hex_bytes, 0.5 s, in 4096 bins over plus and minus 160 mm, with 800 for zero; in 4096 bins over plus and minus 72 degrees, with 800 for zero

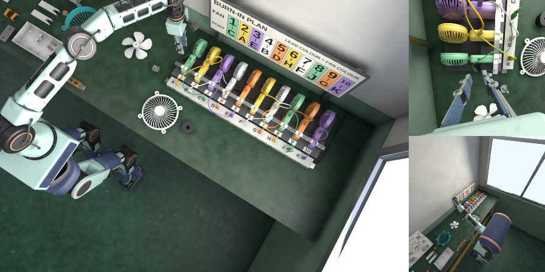R -113 1111 628, 3 99 -14, -28 -12 -95, 30. Base. Camera 1232, -1 98 20, 100 1 0

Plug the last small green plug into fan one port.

7F67F88B97F97F77F8C7C800800800
